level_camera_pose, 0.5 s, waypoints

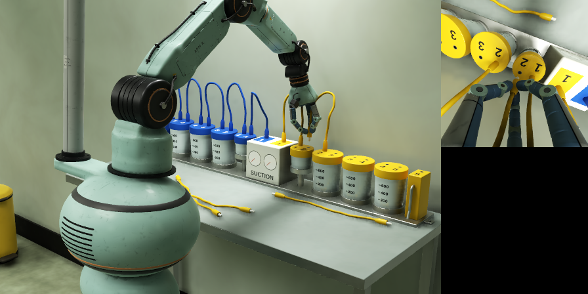R 286 475 1914, 24 97 3, -59 12 80, 8, tips 0 -12 144, 10 6 145, -10 7 145. Base. Camera 676, 0 27 96, 100 0 0
R571619728524597503441512580008t500500500i500500500m500500500 B500500500

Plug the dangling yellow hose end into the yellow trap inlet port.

R570621727523597503442511580043t500534473i461477457m539476457
